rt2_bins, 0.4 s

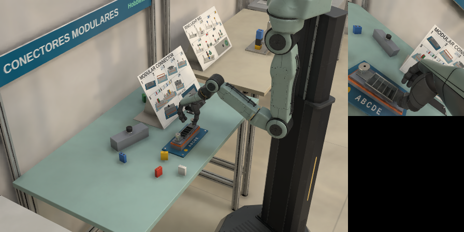R 268 -356 83, 0 0 -100, 42 -91 0, 38, tips 20 24 149, 31 81 150, 8 82 149, -13 48 79. Base. Camera 1389 1144 1335, -47 -69 -55, -82 57 -1

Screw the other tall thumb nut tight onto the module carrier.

0 119 109 128 128 128 128 195 128 131 127 128 128 128 128 128 128 128 128 128 128 128 128
